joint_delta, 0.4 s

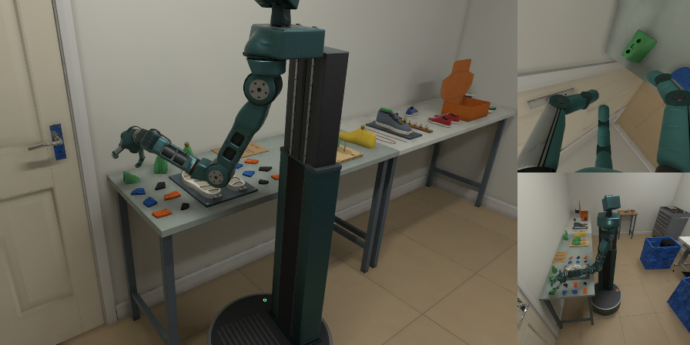R joints 41 19 97 -54 -47 -112, 454 -461 160, 38 -64 -67, 11 75 -66, 60, tips 0 -18 153, 68 39 152, -15 9 153. Torso joints 683. Base. Camera 686 1095 776, -44 -80 -42, -88 47 3

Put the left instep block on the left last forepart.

R548553273348713443501t500501499i500500500m500500500
